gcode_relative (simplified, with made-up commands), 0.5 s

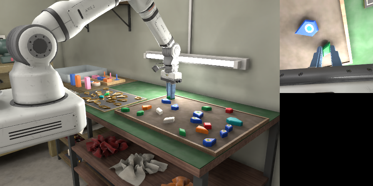R 678 107 30, 0 0 -100, 7 100 0, 19. Base. Camera -53 -733 355, 53 81 -27, 83 -55 -3

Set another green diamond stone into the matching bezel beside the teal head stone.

G91 G1 X-10.4 Y10.8 Z25.4 A0.0 B0.0 C1.5 S9.3
